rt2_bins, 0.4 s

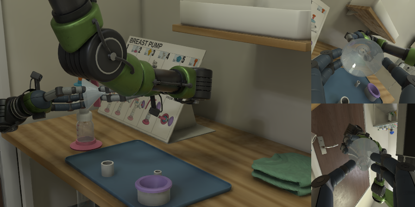R 462 -44 1012, -66 75 -12, -75 -66 0, 27, tips 0 -23 146, 12 22 147, -12 22 147. L 421 -1 1005, 65 -75 14, -70 -52 49, 73, tips 0 44 145, 12 -46 147, -12 -45 146. Base. Camera -460 -938 1334, 75 60 -27, 62 -79 -2

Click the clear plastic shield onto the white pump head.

0 136 119 130 128 128 128 194 128 128 128 128 128 128 128 128 128 128 128 128 128 128 128 139 128 128 128 128 128 128 128 128 128 128 128 128
